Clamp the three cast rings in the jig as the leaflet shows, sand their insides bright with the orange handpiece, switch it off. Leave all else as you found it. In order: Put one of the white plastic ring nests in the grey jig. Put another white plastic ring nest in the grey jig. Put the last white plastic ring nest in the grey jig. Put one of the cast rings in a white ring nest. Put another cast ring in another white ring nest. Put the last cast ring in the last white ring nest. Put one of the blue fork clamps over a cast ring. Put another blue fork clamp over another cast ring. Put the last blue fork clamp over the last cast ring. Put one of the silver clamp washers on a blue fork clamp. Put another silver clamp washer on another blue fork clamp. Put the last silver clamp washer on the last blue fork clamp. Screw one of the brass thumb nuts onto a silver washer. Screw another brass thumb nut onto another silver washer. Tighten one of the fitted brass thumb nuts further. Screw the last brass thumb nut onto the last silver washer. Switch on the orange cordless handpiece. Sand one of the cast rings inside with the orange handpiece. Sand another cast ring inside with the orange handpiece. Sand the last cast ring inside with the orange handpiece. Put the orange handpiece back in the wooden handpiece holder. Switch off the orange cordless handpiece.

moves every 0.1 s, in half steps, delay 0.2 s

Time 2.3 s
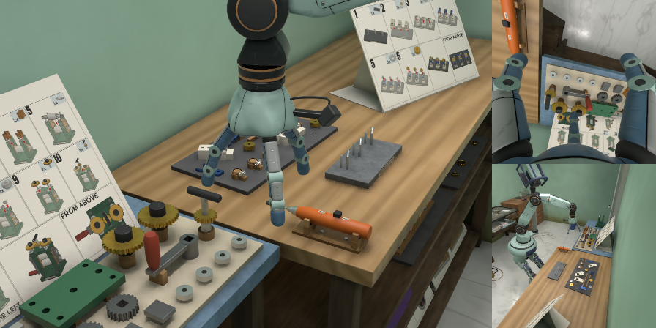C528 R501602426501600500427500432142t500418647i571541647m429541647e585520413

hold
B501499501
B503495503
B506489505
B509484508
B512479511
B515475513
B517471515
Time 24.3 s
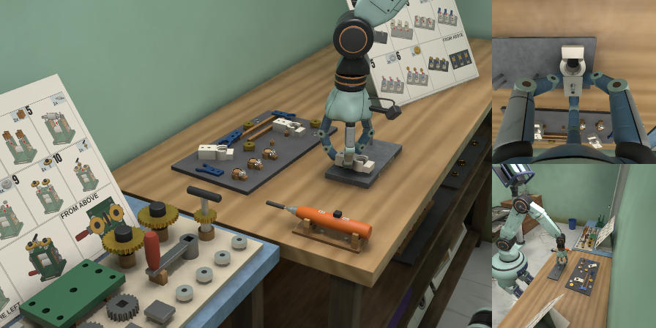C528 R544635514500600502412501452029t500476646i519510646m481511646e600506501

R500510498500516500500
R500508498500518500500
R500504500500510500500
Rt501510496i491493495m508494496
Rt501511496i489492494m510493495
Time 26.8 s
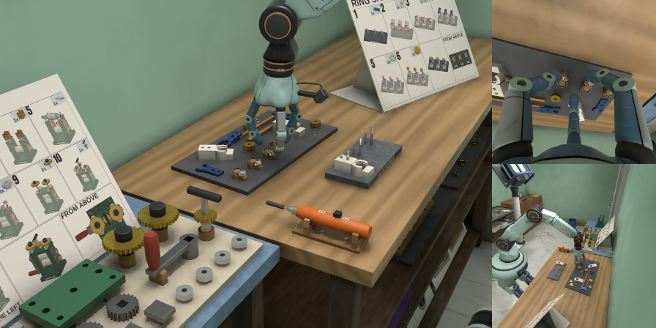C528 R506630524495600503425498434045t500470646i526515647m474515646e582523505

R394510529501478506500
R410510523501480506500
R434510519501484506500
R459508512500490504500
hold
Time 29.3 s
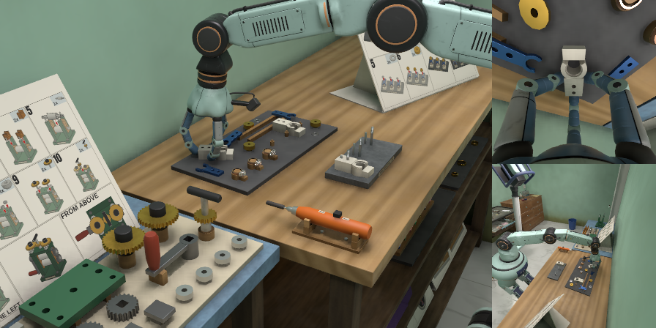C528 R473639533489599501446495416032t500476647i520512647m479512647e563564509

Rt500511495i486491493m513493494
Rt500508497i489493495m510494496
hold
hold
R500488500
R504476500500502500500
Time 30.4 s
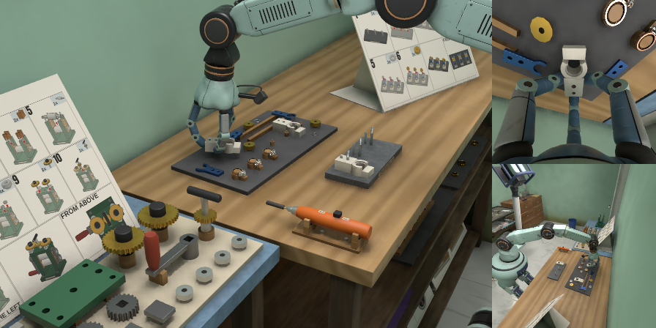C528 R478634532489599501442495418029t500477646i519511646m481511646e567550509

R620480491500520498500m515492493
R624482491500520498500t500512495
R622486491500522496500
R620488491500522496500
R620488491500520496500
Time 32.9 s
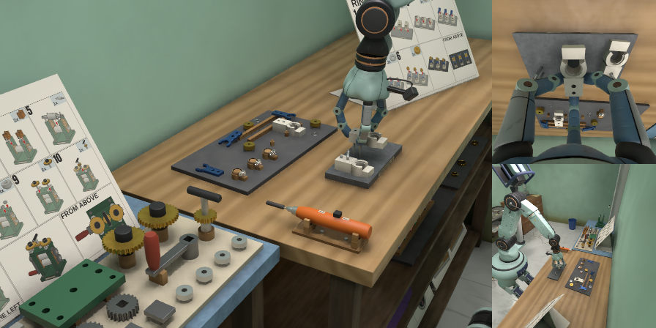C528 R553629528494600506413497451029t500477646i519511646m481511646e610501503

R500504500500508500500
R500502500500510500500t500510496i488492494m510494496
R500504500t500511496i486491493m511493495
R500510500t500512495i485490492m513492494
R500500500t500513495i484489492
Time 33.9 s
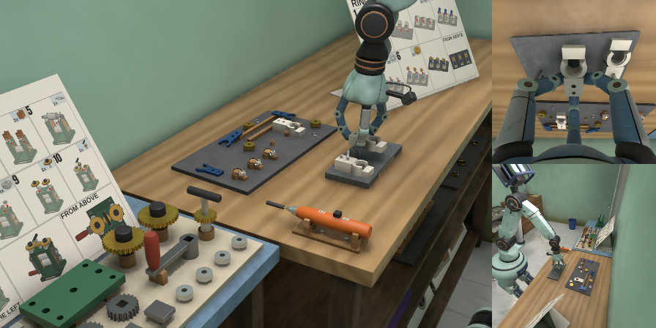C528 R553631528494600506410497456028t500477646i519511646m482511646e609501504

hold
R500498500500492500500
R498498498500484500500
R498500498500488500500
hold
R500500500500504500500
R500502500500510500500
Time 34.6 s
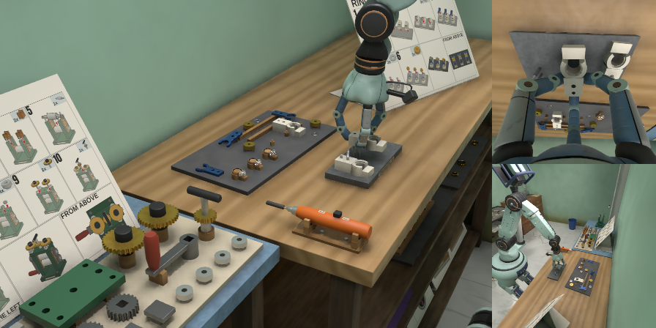C528 R553630528494600505414497449028t500477646i519511646m482511646e609501503

R500502500500512500500
R500504500500512500500
R500508500
R500500500500498500500
R500496500500498500500
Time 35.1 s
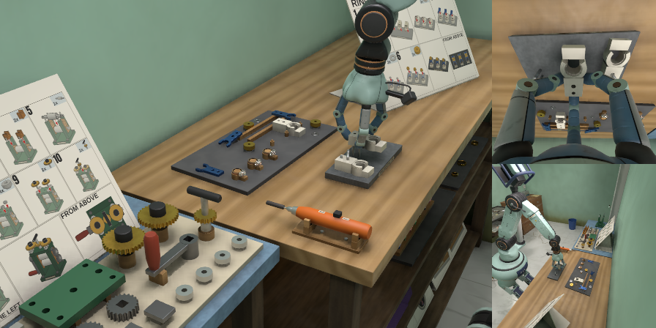C528 R553630528494600506410497456028t500477646i519511646m482511646e609502503

hold
hold
hold
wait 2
R500500500500494500500
R500500500500484500500
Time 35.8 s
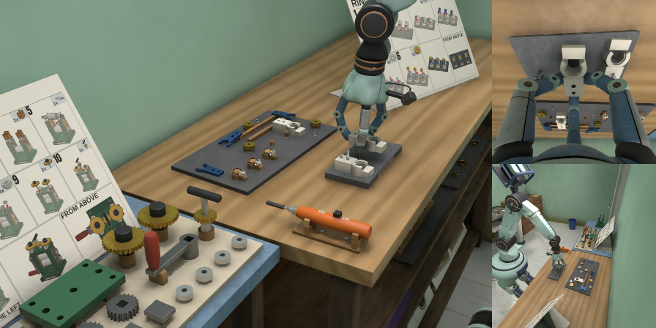C528 R553630528494600506410498456028t500477646i519511646m482510646e609501503

R500498500500486500500i485488492m513493494
hold
R500500500500502500500
R500502500500504500500
hold
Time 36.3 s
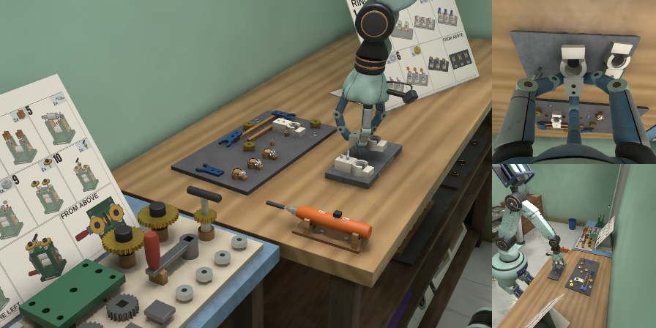C528 R553630528494600505414497449028t500477646i519510646m482511646e609501503

hold
R500500500500502500500
R500500500500506500500
R500502500500510500500
R500502500500512500500
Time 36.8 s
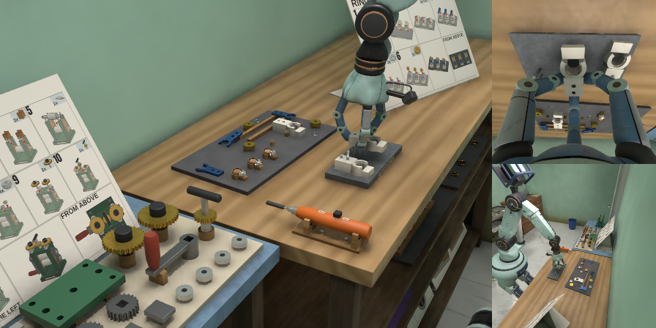C528 R553631528494600506413497451028t500477646i519510646m482511646e609501504

R500504500
R500508500500500500500
R502512500
R502512500500498500500
R500512500500496500500
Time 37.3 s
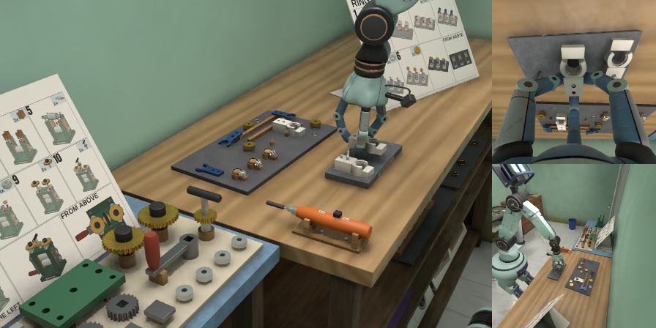C528 R553632528494600506410497456028t500477646i519510646m482511646e608502504

R500512500
R500512500500498500500
R500510500500496500500
R500510500
R500510500500506500500
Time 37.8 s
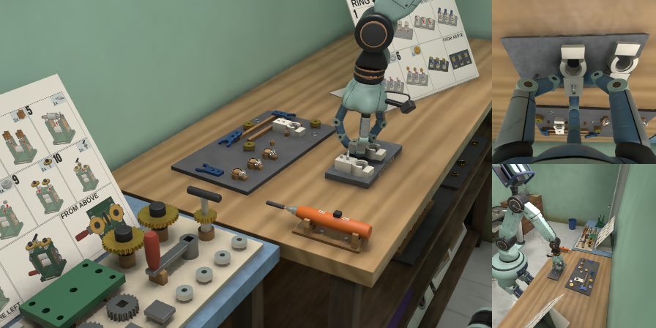C528 R553635528494600506411497454028t500477646i519510646m482511646e606503505

R500510500500518500500
R500508498500518500500t501513494i484489491m512493495
hold
R500500500500498500500
hold
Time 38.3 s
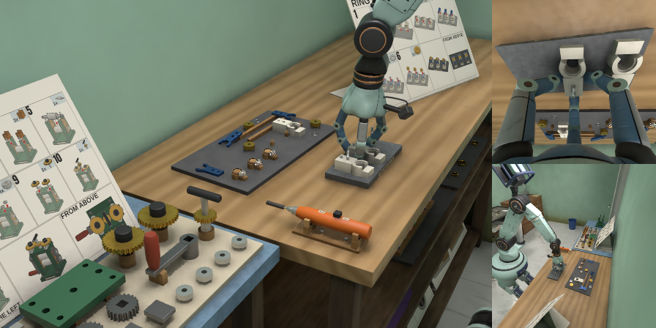C528 R553637528495600506408498462028t500477646i519510646m482511646e604505505

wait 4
Rt501510496i488492494m508494496
Rt500504499i496497498m503498499
Rt500499500i501500500m499501500
Rt500497500i502501500m497502500
Rt500496500i503502500m497502500
hold
Rt500499500i502501500m498501500
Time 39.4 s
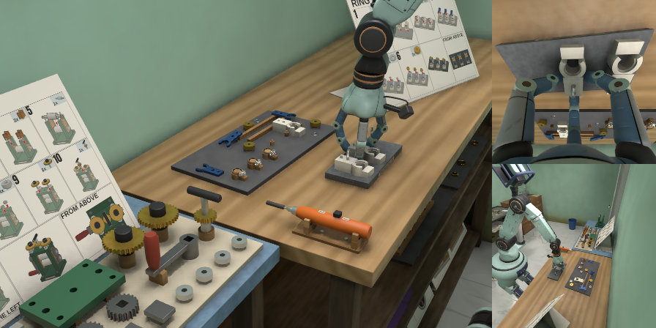C528 R553637528495600506408498460033t500474647i521511646m480512646e604505505

Rm498501500
R500496500
R500476500
R496456504t500497500i503502500m497502500
R475458527i503503500m497502500
R449472552m497501500
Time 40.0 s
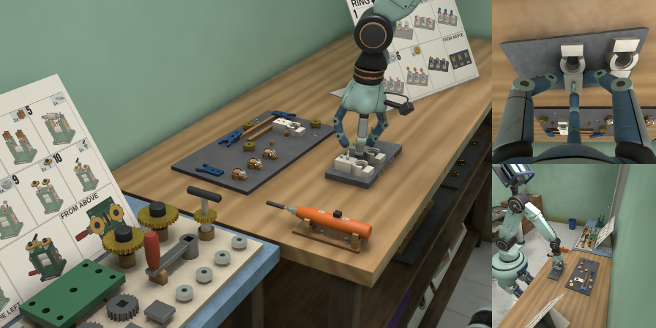C528 R553634529495600506408498460039t500472647i524513646m477514646e606504505

R429490570500498500500
R422502579500498502500
R420508583
R418510583500500504500
R418512583500498504500
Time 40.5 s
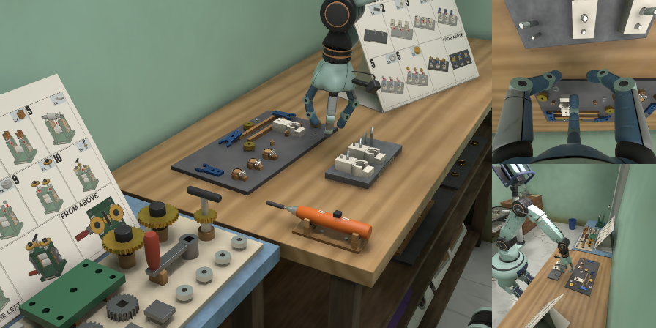C528 R536629545494600506409497459045t500469647i526515646m474515646e600508510

R422512581
R438512561
R458510543502500504500
R480504520
hold
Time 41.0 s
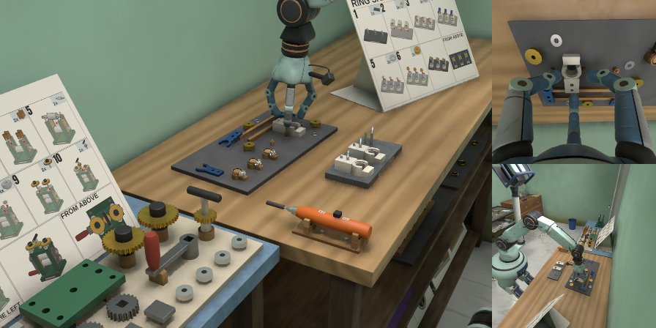C528 R517632564493600505409496459045t500469647i526515646m474515646e587526521

R498500500
hold
R500504500
R498514502
R496526504
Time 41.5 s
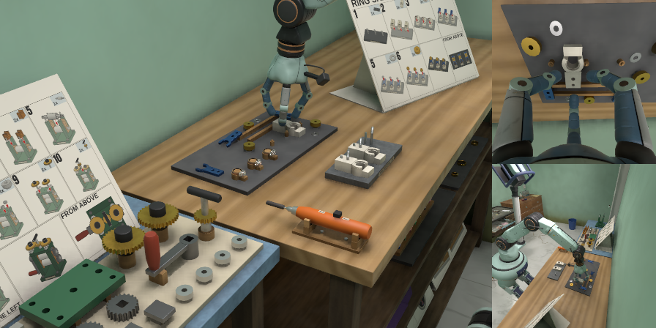C528 R515633566491599506409495459045t500469647i526515646m474515646e586528523

R496526504
R496518502
R498510500
R500504500
hold
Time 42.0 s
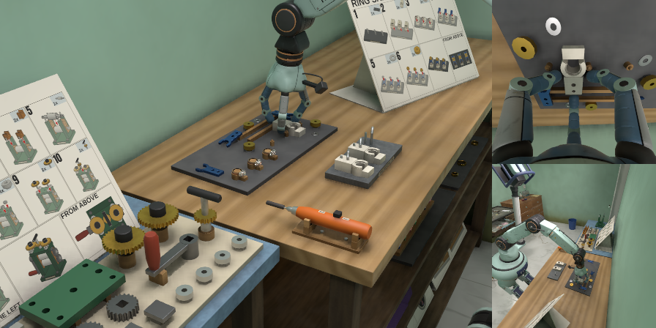C528 R514638567492599506409495459045t500469647i526515646m474515646e584531524

Rt500505500i496498500m504498500
hold
Rt500505500i496498500
Rt500505500i496498500m499500500
Rt500505500i496498500m499500500
Rt500505500i496497500
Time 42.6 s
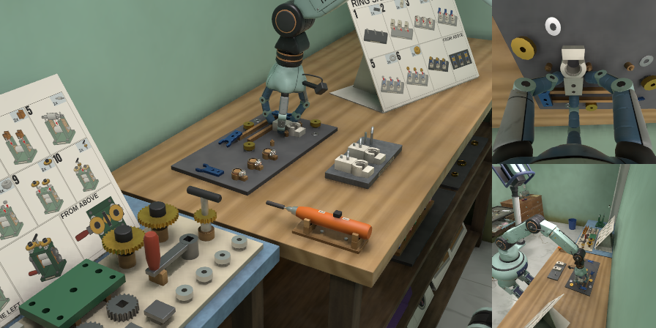C528 R514638567491599506409495459038t500474647i523514646m476514646e584531524

Rt500503499i498498499m503498499
Rt500507497i492494496m510495497
Rt500512494i486491492m516491493
Rt500513494i484489492m517491493
Ri485490492
Rt500511495
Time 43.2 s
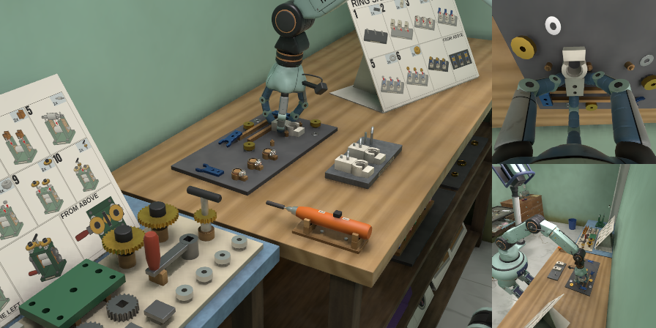C528 R514638567491599506409495459032t500478647i520513646m476514646e584531524

Ri486489493
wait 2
R502482498
R508462495
R532454483500498500500t500512495i486489492m513493494
R565460467500498502500t500510496i488490494m509495496
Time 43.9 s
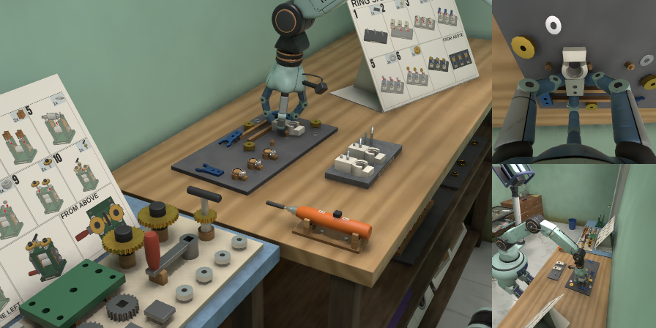C528 R514638567491599506409495459031t500479646i519513646m477513647e584531524

R588466455502496502500t500509497i490491495m508495497
R601470449t500510496i488490494m509494496
R603474447500496500500t500512495i486489493m511494495
R605478447500496502500t500513494i486489492m512493494
R607488447
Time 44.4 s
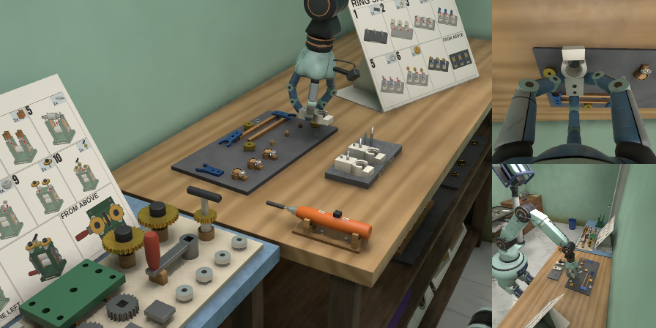C528 R529628559490599507410494456030t500478647i520512646m479512646e598513516

R603496447500498500500m511493495
R580502459500496500500
R555506472
R529506487
hold
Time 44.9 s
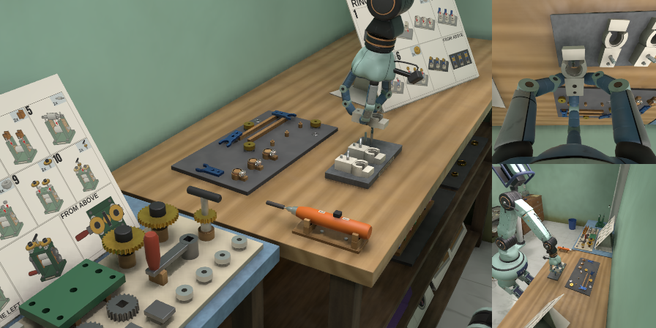C528 R557624545487599508412492454029t500479646i520512646m480512645e616498505

hold
Rt500511495i489489493m508495496
Rt500509496i491490495m506497498
R496500500497502494500
R494502501495502488500m505496498
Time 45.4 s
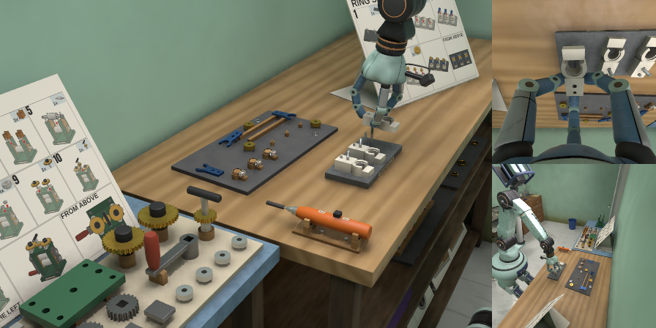C528 R562625542487599508412492453029t500478646i520512646m480512645e618498504

R496504500m506496498
hold
R500504500
R500510500t501511495i489490494m507495497
R500512500t501511495
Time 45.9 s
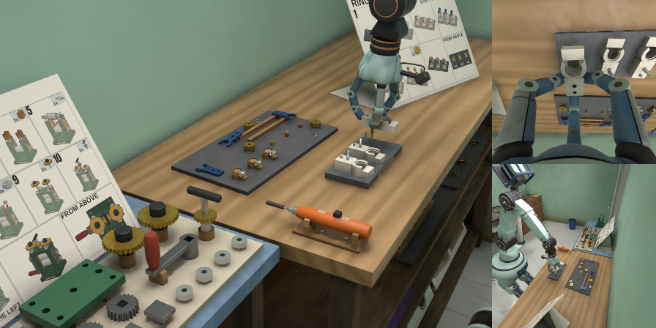C528 R562625542493600505411496454030t500478646i520511646m479512645e616499506

R500512500500498500500t501511495
R500512498t501511495i488489493
R500512498500498500500t501512495
R500510500t501512495m508494497
R500506500500504500500t501512495i487488493
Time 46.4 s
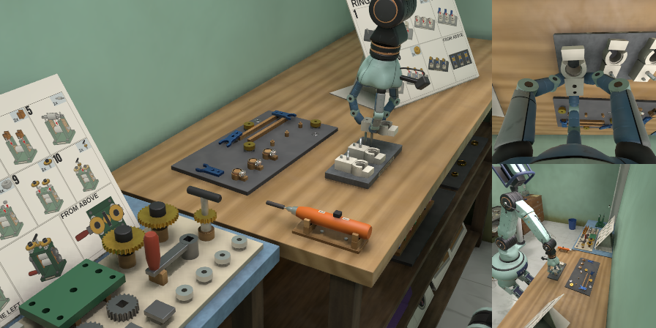C528 R562628542492600505412496453030t500478646i520511646m479512646e614500507

R500504500500508500500t501513495
R502502500500508500500t501513494m509494496
R502504500500508500500t501513494i486488492
R500508500t501514494i486487492
R500500500500500500500t501513495
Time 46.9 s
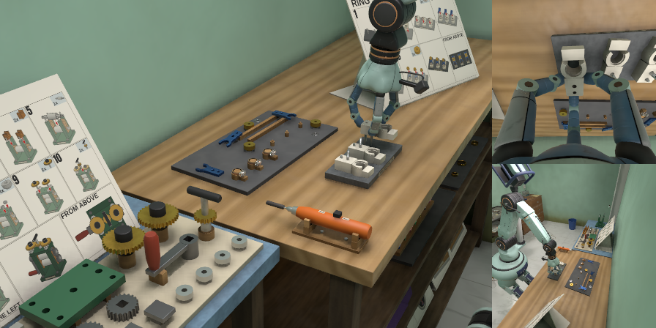C528 R562630542493600506410496457030t500478646i520511646m479512646e613500507

hold
Rt501514494
hold
hold
hold
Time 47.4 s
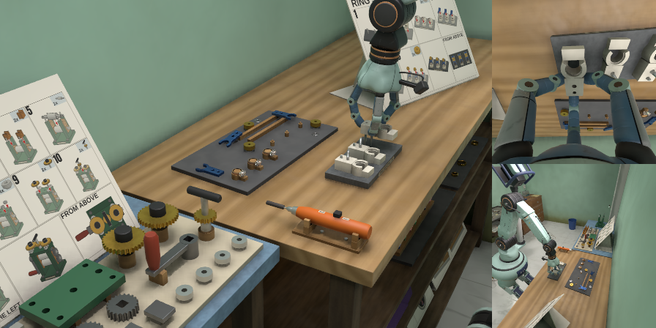C528 R562630542493600506409496458029t500478646i520511646m480511645e613500507

hold
R500500500500496498500
R500500500502488498500
Rt501514494m508495497
R500502500502502500500
R500502500500510500500
R500504500500512500500
R500508500500508500500t501513494i486486492m507494497
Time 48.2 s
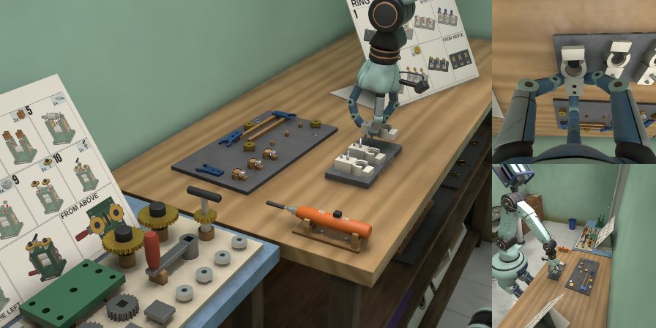C528 R562630543493600507411497455029t500478646i520511646m479512645e613501507

R500500500500498500500t501513494i487487492
R500496500500498500500t501514494
R500496500500502500500
Rt501513494i486486492m507495497
hold
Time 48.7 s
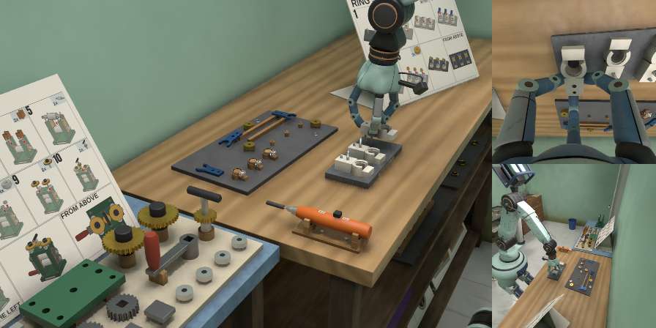C528 R562630543493600507409497458030t500478646i520511646m479511646e613501507

hold
hold
R502500500500492502500
R502500498500482504500
R502498498500486504500t501514494i487486492
Rt501513494
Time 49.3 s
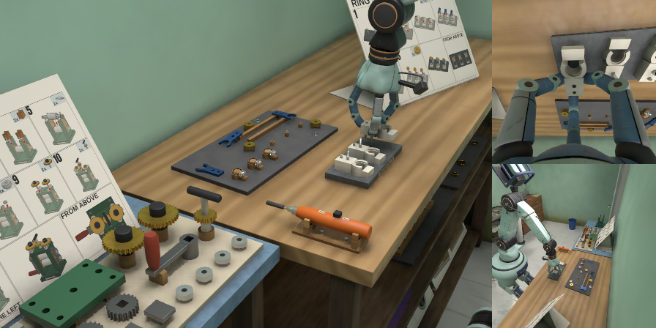C528 R562630542493600507410497457030t500478646i520511646m479511646e613500507

R502500500
R502502500500504500500
hold
R500500498
R500500498500502498500
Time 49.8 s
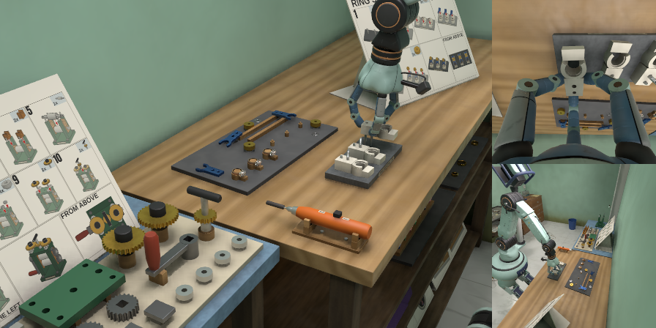C528 R562630542491599507412495452030t500478646i520511646m479511646e614500507

R500502500500506500500
R502502500500510500500
R502500500500510500500
R500504500
R500510500
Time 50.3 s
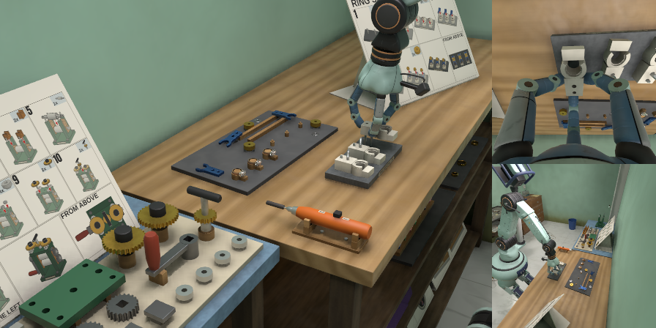C528 R562630542491599507411495456030t500478646i520511646m479511646e613500507

R502512500
R502512500500498500500
R502512500500496500500
R500512500
R500512498500498500500
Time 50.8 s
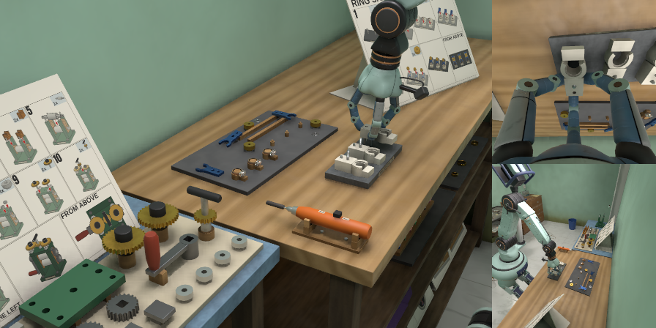C528 R562632542491599507409495458030t500478646i520511646m479511646e612501508

R502510498500496500500
R502510500
R500512500500508500500
R500510498500518500500
R500506498500516500500
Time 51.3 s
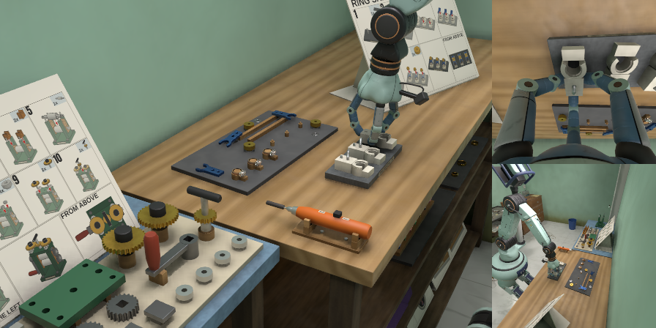C528 R562635542491599507411495456030t500478646i520511646m479511646e610502509

hold
R500500500500494500500
hold
hold
hold
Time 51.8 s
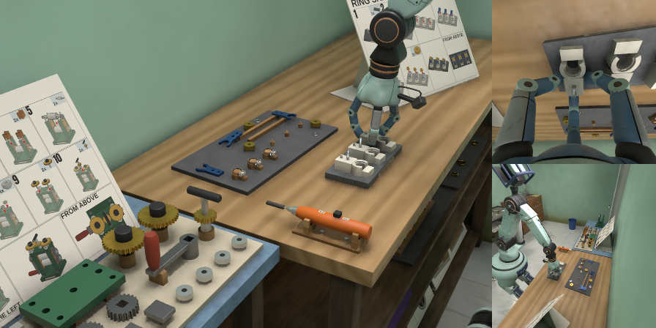C528 R562637542492599508408495462030t500478646i520510646m479511646e609503510

hold
hold
R502500498t501507498i494493497m503498499
Rt500501500i499500500m501500500
Rt500498500i502501500m498501500
Rt500497500i503501500m498501500
hold
R500500500
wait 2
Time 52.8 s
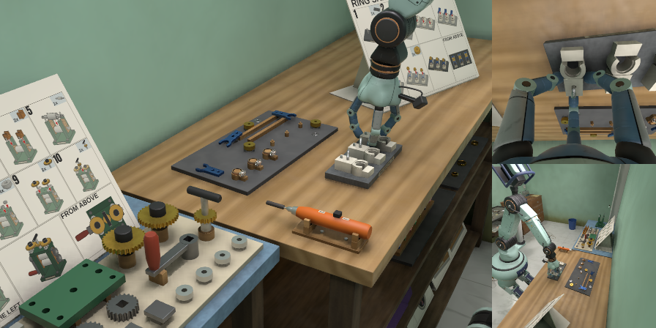C528 R562637542491599508408495461036t500474647i522512646m477513646e609503510

R500488500
R500466500
R500450500
R500446500t500499500i501501500
R500460500m500501500
R500482500t500499500
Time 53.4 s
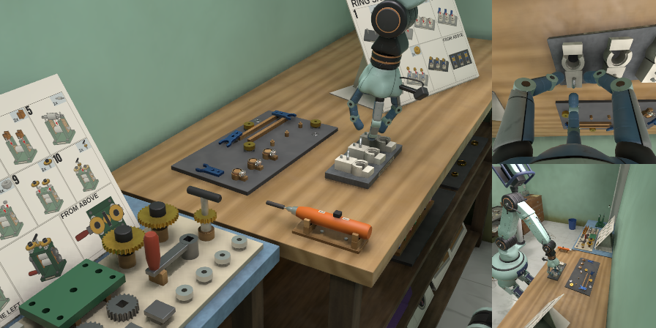C528 R562632542491599508408495461037t500474647i523512646m476513646e613500507

Rt500499500i501501501
hold
R500500500m499500501
Rt500497501i502502501m497502502
Rt500484504i513508503m486508504
Rt500467505i530518504m470517504
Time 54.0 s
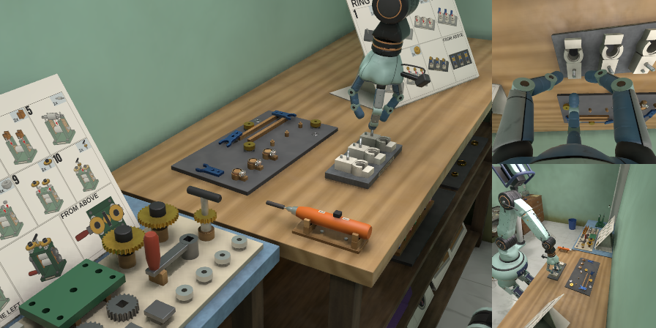C528 R562625542491599508408495461039t500472647i525514647m476514646e617498505

Rt500459500i539523499m461523499
Rt500465496i533519496m467519496
Rt500477495
hold
hold
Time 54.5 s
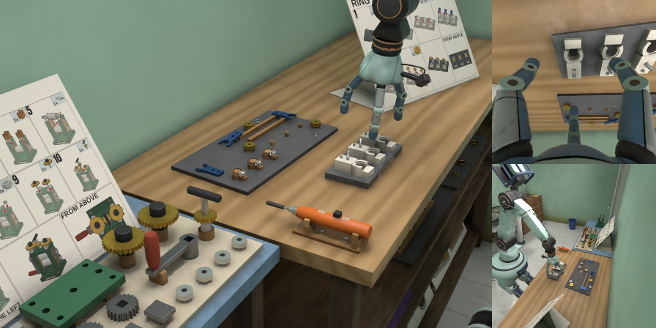C528 R562625542491599508408495461129t500428650i563536649m437536649e617498505

hold
R488500497498518498500t500513500i490494500m510494500
R473502495498542498500t500513500
R455506491498570498500t500511499i492495499m508495499
R440506488498592498500t500507499i492496499m508496499
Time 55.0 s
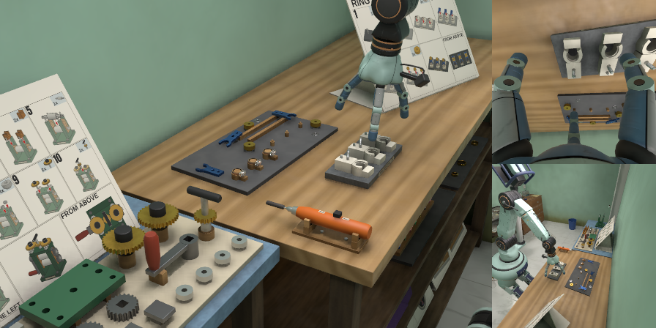C528 R561625542492599508406495466141t500421647i568539648m432539648e616499505

R436506487496602500500t500506499i491495499m509495499
R434508487496604500500t500505500i490495500m510495500
R434508487496606502500t500506500i490494500m510494500
R434508487496604502500t500507500i489494500m511494500
R436510487496604502500t500508500i490494500m510494500
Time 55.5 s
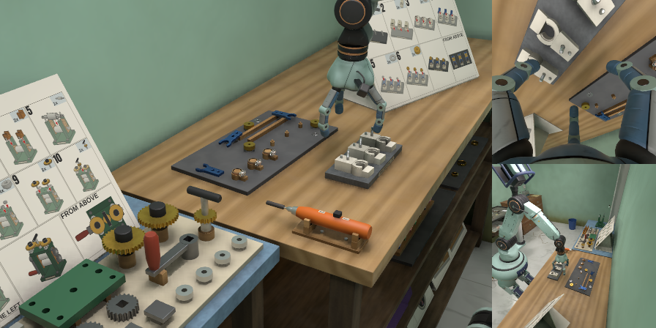C528 R548626539500600508407497538109t500436646i554531646m447531646e604505507

R436512487496604504500t500495500i490494496m510494496
R436510487497606506500i490494492m510494492
R436510487498604504500i488493487m512493487
R436512487498604504500i489494490m511494490
R434514485501606506500t500502501i494497497m506497497
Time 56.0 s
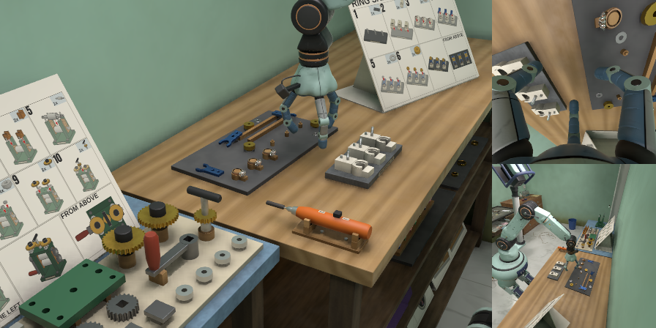C528 R528629535505600502491499600080t500437647i535521643m465520643e592515509

R436514485501604506500t500513500i499499501m501499501
R440514486501600506500t500511500i496498499m503498499
R453514491500578504500t500514500i499499498m501499498
R467512493502556504500t500508500i499499498
R483508496502530502500i498499499m502499499
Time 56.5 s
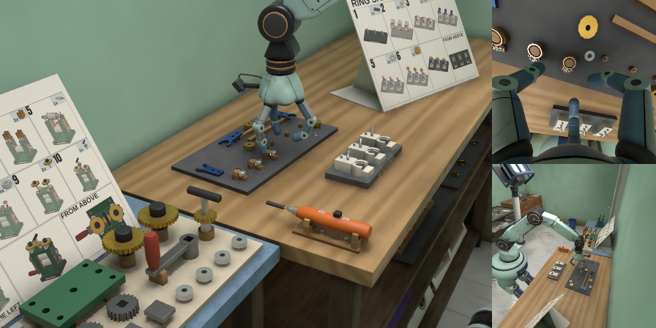C528 R511633531502600499577499564060t500445647i526515635m474515635e582525509

R496502498t500500499
Rt500497500
Rt500487501i498499499m502499499
Rt500494501i494496497m506496497
R500510502t500502500i492495495m508495495
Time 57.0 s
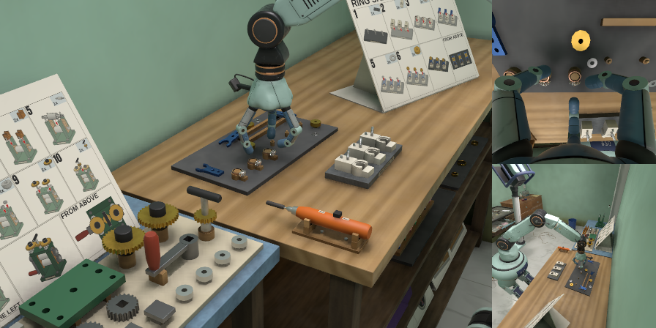C528 R507634530501600500591499542051t500452646i523513633m477513633e579528509

R500524504500500502500t500505500i494497497m506497497
R500528504t500502500i498499499m502499499
R500520502t500499500i501501501m499501501
R500512500t500498500
Rt500498500
